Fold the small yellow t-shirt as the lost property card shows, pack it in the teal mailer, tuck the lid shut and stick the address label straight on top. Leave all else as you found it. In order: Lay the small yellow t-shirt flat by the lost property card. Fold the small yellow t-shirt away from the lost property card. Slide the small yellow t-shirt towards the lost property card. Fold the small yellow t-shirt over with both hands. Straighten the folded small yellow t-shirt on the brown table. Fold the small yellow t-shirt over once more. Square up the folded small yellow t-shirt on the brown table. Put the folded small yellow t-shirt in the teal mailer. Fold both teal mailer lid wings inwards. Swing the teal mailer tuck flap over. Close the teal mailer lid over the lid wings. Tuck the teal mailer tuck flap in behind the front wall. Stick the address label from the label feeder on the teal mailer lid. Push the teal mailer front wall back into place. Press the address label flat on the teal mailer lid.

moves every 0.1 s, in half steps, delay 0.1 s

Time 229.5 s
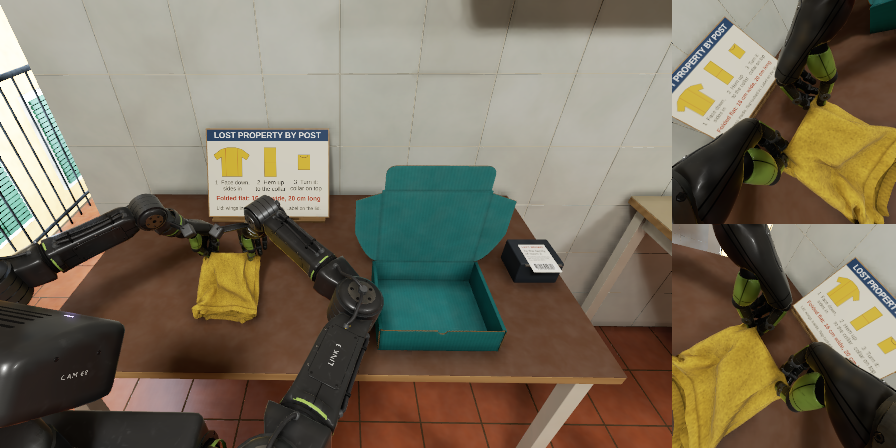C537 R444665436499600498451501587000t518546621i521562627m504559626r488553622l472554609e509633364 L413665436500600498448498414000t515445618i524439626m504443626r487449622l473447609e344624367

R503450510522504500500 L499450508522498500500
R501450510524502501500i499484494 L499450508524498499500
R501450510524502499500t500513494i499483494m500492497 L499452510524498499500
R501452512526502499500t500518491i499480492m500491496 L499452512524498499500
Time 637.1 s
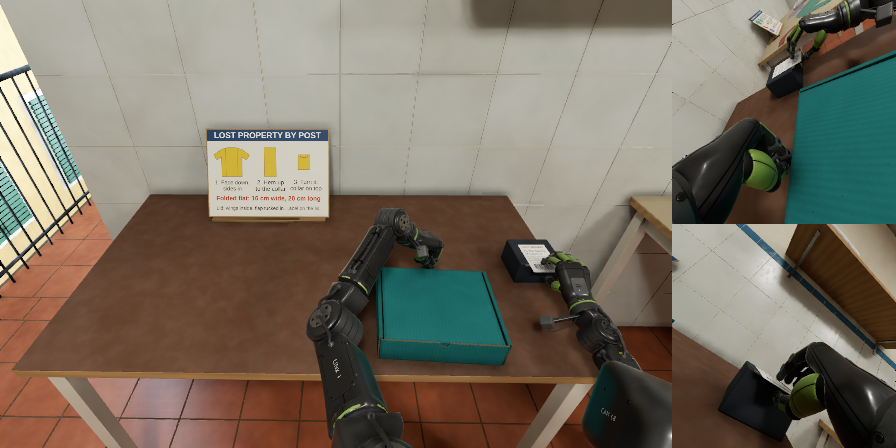C537 R642673431501550586501414550016t515532624i521562625m504564626r488563622l472565609e648677302 L563677436508600504410509458000t512453619i520454624m502451624r487449622l473447609e500649364

Rt500504500i500495500m500495500r500495500 Lt501501500i501501500m501503499
Rt500505500i500494500m500495500r500495500l500496500 Lt499510503i498494502m501500500
Rt500505500i500494500m500495500r500495500l500496500 Lt499510503i499495502
Rt500505500i500494500m500495500r500495500l500496500
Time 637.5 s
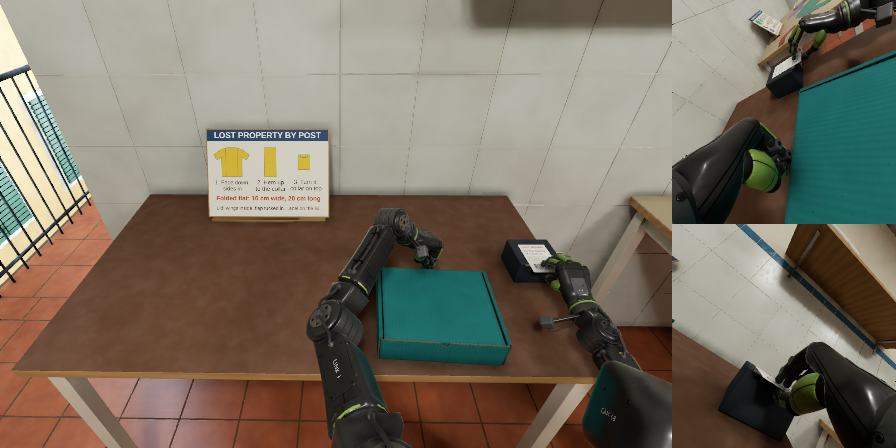C537 R642673431501550586501414550006t515536625i521556626m504558625r488557622l472560609e648678302 L563677436508600504410509458000t513455619i523453625m504450625r487449622l473447609e500649364

Rt500505500i500499499m500495500r500495500l500496500 Li501497501
Rt500503499i500496499m500499500r500494500l500492500 Lt501496498i500503499m500502499
Rt500508497i500494497m500499498 Lt503479492i498512495m501506497
Rt501512495i499492497m500498497r500497499 Lt506467483i497519490m501510495
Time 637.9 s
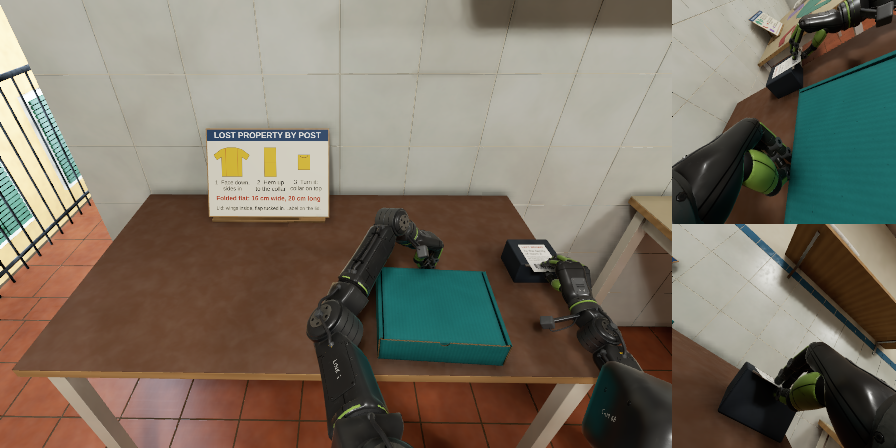C537 R642673431501550587501413550002t515538625i521554626m504555626r487552622l472555609e648677302 L563677436508600504410509458000t513462621i523450626m504450625r487449622l473447609e500649364

R500502498500500500500t501513495i499492497m500497498r501496498 Lt505472486i497515492m501509495
Rt501511496r501495498 Lt503483491i498509495m500507496
Rr501495498 Lt504492495i502505498m500505497
Ri499492497 Lt502500499i502500500m500503498
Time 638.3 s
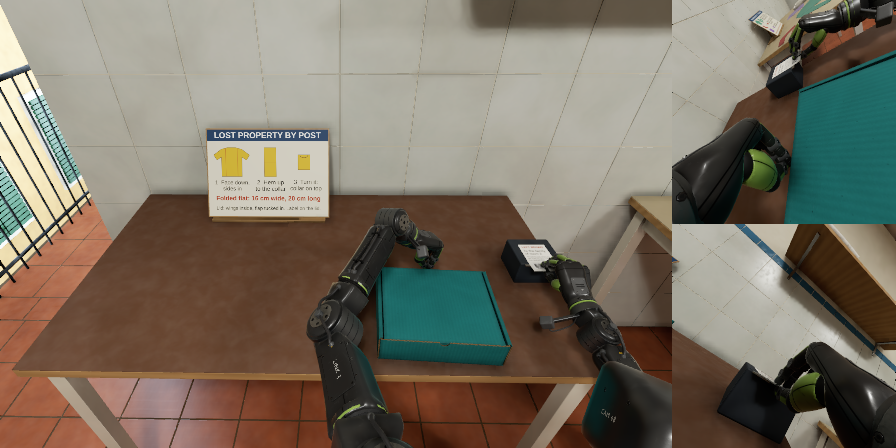C537 R642673431502549587501413549000t515540624i521553626m504554625r487552623l472550609e647678302 L563677436508600504410509458000t511454619i520454624m504449625r487449622l473447609e500649364

Lt500509502i499493503m500501500
Lt500509503i500494503
hold
Li499499500
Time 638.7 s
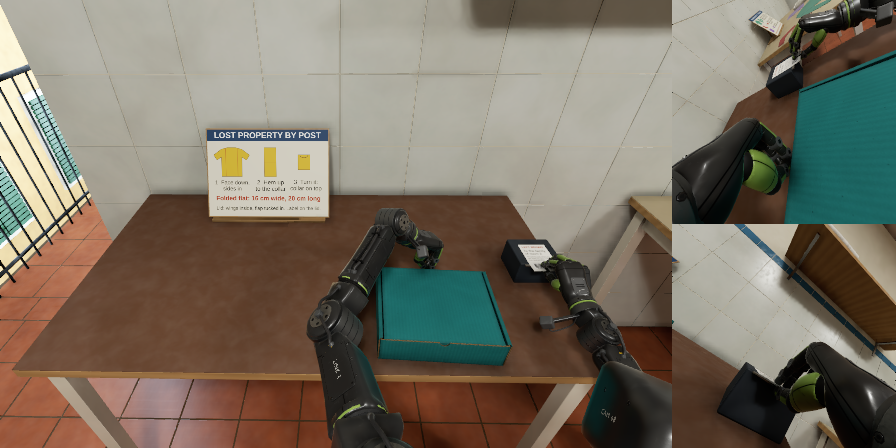C537 R642673431502549587500413549000t515540624i521553626m504554625r487552623l472550609e647678302 L563677436508600504410509458000t513459620i523450625m503450625r487449622l473447609e500649364

Lt502487495i498508497m501504498
R502502498t502512496i500491497r501495497 Lt504473487i498514493m501508496
R502500498t502515495i500489496m500497499r501494497 Lt506467481i498517490m501509494
R502496500 Lt505476488i500513493m501507496
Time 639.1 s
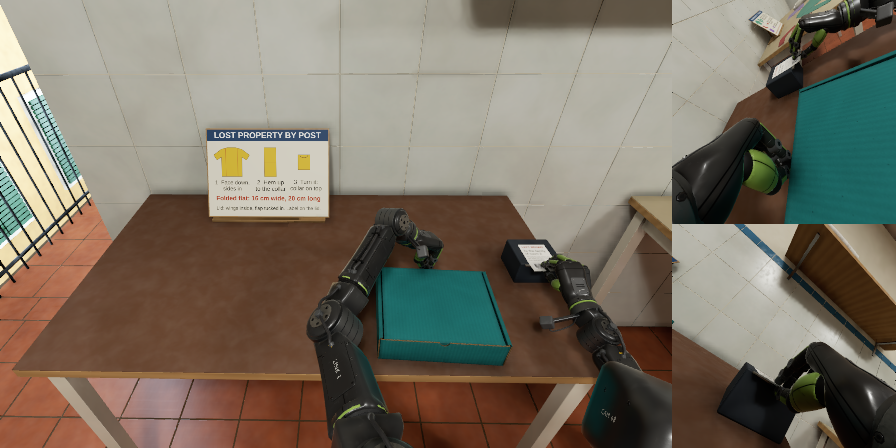C537 R642673431501549587500413549000t515540624i521553626m504554625r487551622l472550609e647678302 L563677436508600504410509458000t512458620i520454624m504452625r487449622l473447609e500649364

R500494502t502515494r501495498 Lt505485493i504507496m501504497
R500492502i498489496l500499500 Lt504494497i504502499m502502499
R500490504 Lt502503501i503498501m501501500
R500486504 Lt501509503i500493503m501500501
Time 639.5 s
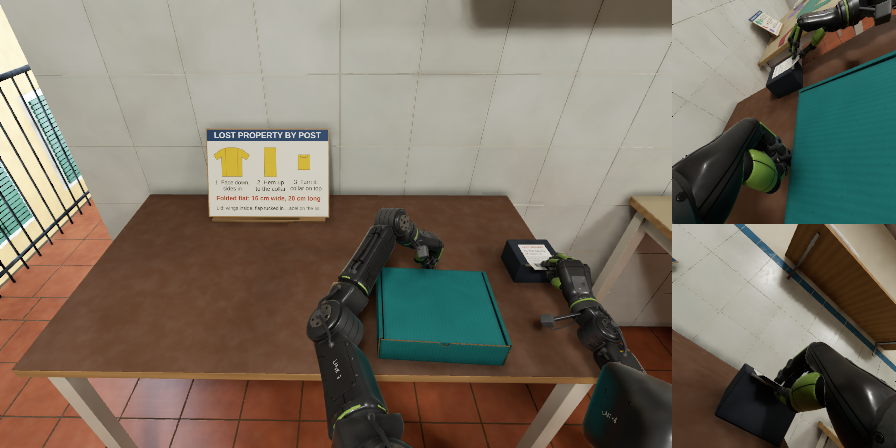C537 R642672431501550587501413550000t515540624i522552626m504553624r487551622l472550609e648676303 L563677436508600504410509458000t512455619i523455623m503450625r487449622l473447609e500649364

R502486504 Li500495502
R502486504
R502488502 Lt502489496i499507498m500504498
R500486502 Lt504474488i497516493m500508495
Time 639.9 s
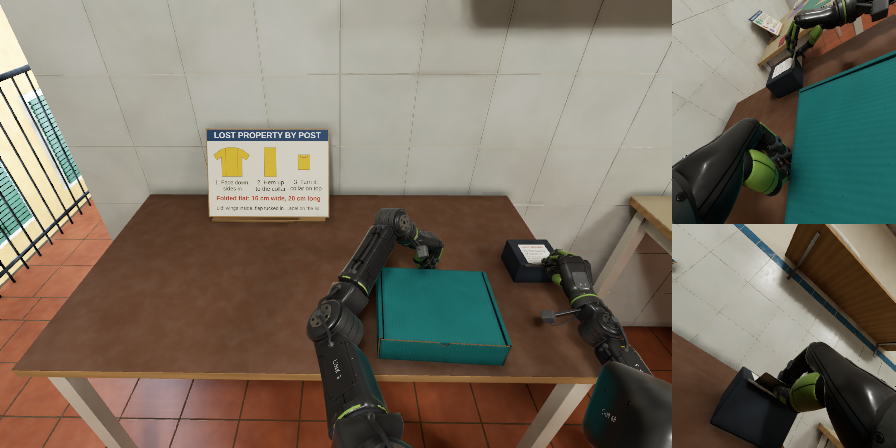C537 R642670432501550587501413550000t515540624i521551625m504552624r487551622l471550609e650674304 L563677436508600504410509458000t513463621i523449626m504450626r487449622l473447609e500649364

R500486502 Lt506466482i497520490m501510494
R500486502 Lt504477488i499515492m501507495
R500486502 Lt505485493i504510495m501505497
R500484504 Lt504494497i504505498m501503498
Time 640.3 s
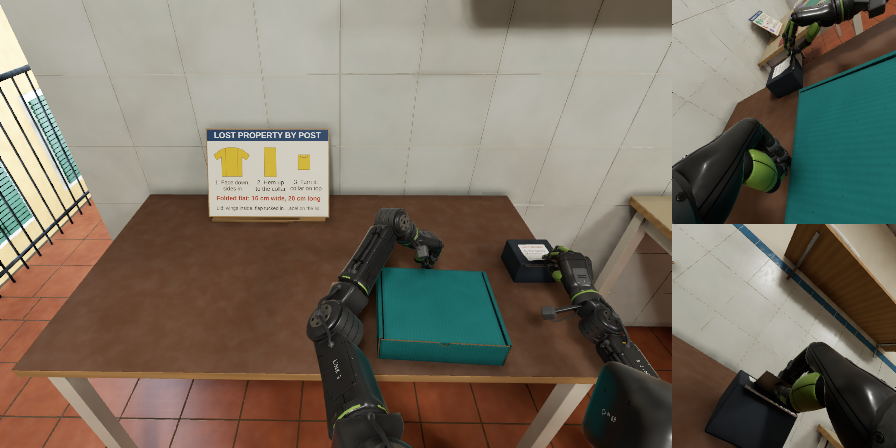C537 R642667433501550587501413550000t515542623i521551626m504553625r488548621l472549609e651672305 L563677436508600504410509458000t511455619i518452625m503450625r487449622l473447609e500649364

R500484502500500500500 Lt502503501i503500501m501501500
R500486500 Lt500510502i500495502m501499500
R502486500
R502486500 Lt500506502
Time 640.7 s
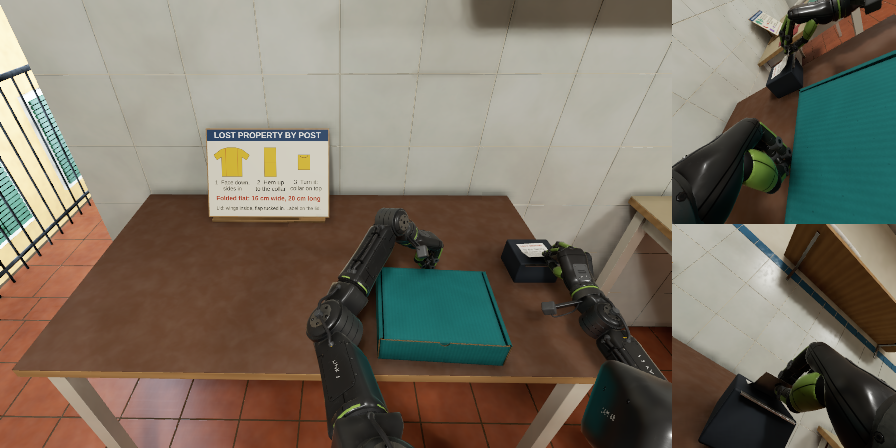C537 R642665434501550586501414550000t515541623i521551626m504554625r488547620l472549609e652670306 L563677436508600504410509458000t513457620i523451625m503450625r487449622l473447609e500649364

R502488500 Lt502490497i498506498m500504499
R500490500 Lt504474489i496515493m501508497
Lt506466482i497519490m501510495
R502494498 Lt504477488i498514493m501507496
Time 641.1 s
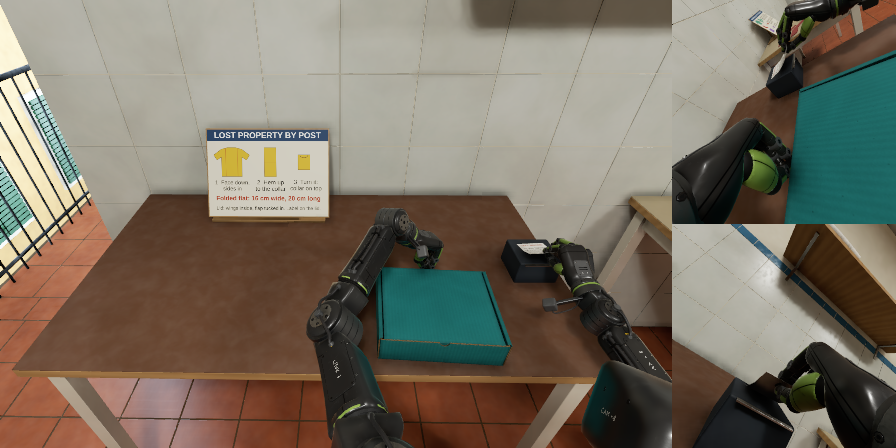C537 R642663435501550586501414550000t515541623i521551626m504554625r488547620l472549609e652668307 L563677436508600504410509458000t513457620i522452625m504451625r487449622l473447609e500649364

Lt503487493i499508496m501505497
Lt503495497i502504498m502504498
Lt503504500i504500500m501502499
R500494498 Lt500510502i500495502m500500501
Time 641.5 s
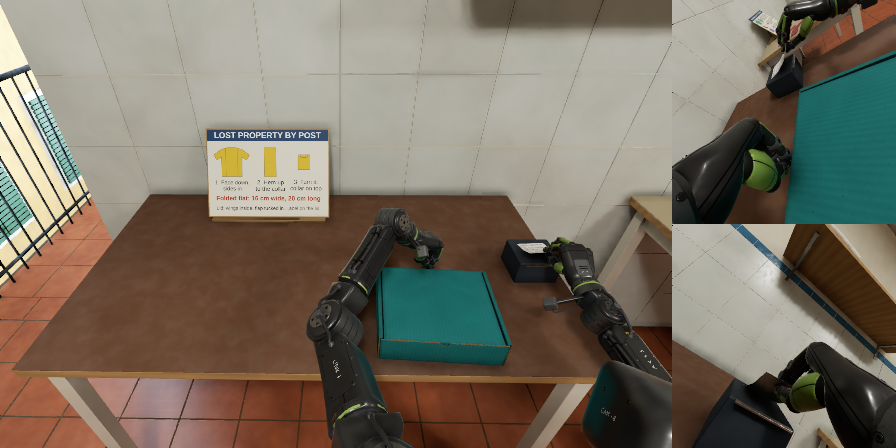C537 R642663435501550586501414550000t515541623i521551626m504554625r488547620l472549609e652668307 L563677436508600504410509458000t512454619i521453624m503450625r487449622l473447609e500649364

R500490500 Lm500500501
R500484502 Lm500499500
R500480504 Lt501497500i500502500m500501499
R500478504 Lt503481493i499511495m501506496
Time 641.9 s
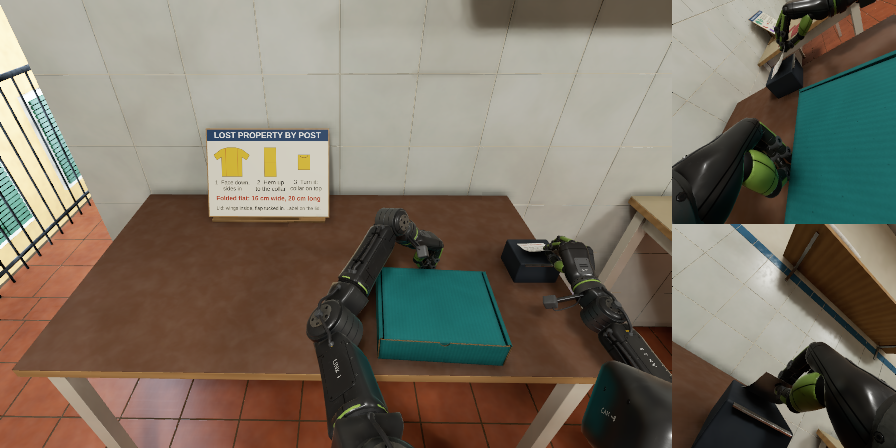C537 R642661436501550586501414550000t515541623i521551626m504554625r488547620l472549609e652667307 L563677436508600504410509458000t513463621i523449626m504450626r487449622l473447609e500649364

R500476504 Lt506468484i497519490m501510494
R502474502 Li497516491m501509495
R502474500 Lt503483492i498509496m501506497
R500472500t502513496m501496499r500501500 Lt503492496i501506498m502504498
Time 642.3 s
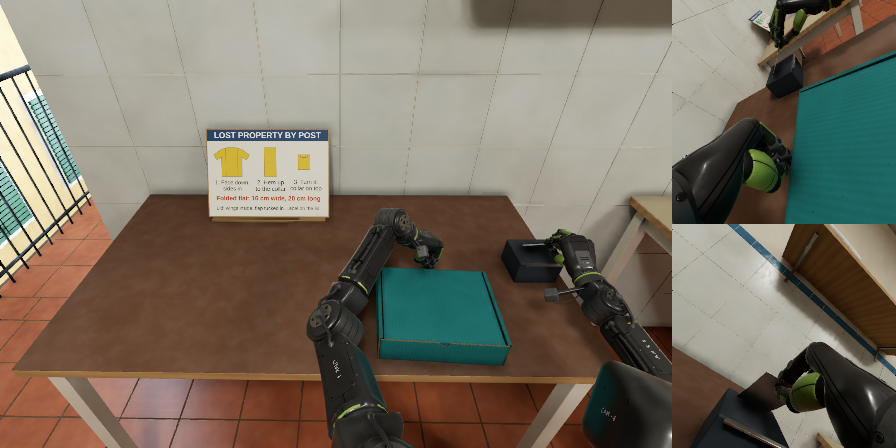C537 R642657437502550586501414550000t515541623i521551626m504554625r488547620l472549609e653663309 L563677436508600504410509458000t512453618i520454624m502451624r487449622l473447609e500649364

R500472498 Lt502500500i501501500m501503499
R500470496 Lt499509503i498494502m500501500
R497472492 Lt499510503i499494502m501500500
R495472492e516474498 Lm501500500
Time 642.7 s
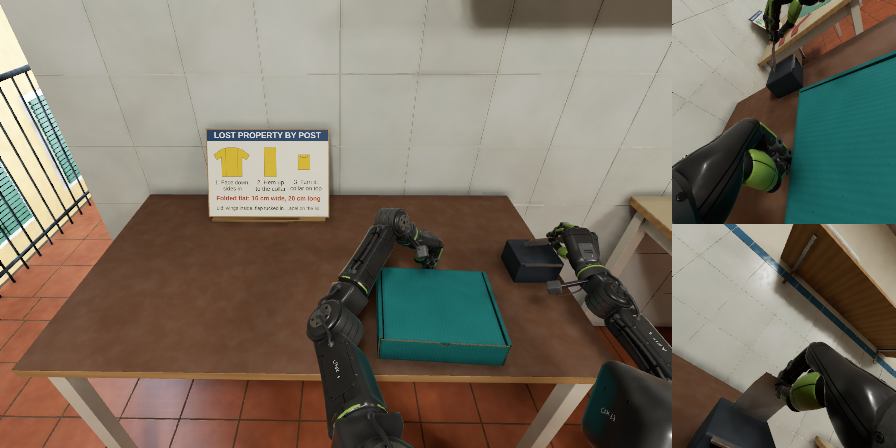C537 R642651438502550586501414550000t515542624i521551626m505554626r488547620l472549609e656658310 L563677436508600504410509458000t513455619i523453624m503451625r487449622l473447609e500649364

R497476490
R495476489 Lt500497499i499503499m500501499
R494480487 Lt503481492i498512495m500505497
R490482487 Lt505468484i497519491m500509495
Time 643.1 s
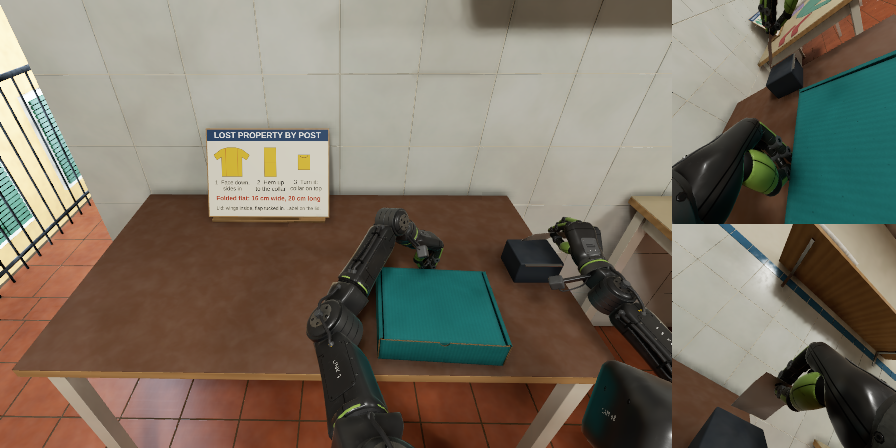C537 R641647436502550586501414550000t515542624i521551626m505554626r488548620l472549609e659654309 L563677436508600504410509458000t513462621i523449626m504451625r487449622l473447609e500649364

R488486485
R490488485 Lt503482491i497511494m501507496
R492490487 Lt503492496i501507497m503504498
R495494491 Lt503499499i503503500m502502499
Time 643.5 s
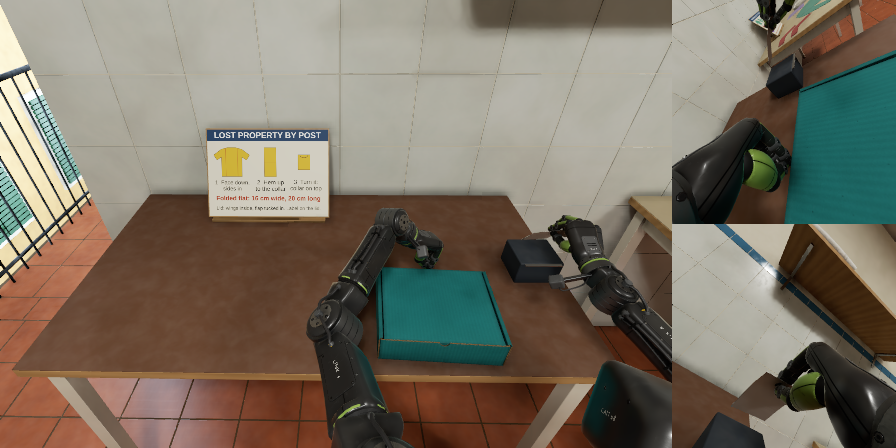C537 R639644434502550586501414550000t515542624i521551626m505554626r488548620l472549609e662653308 L563677436508600504410509458000t511454619i519452624m502451624r487449622l473447609e500649364

R497496494 Lt502508501i504498501m501501500
R500498496t503512495m500495497r500501500 Lt500509502i501497501m500500501
Li501497501
hold
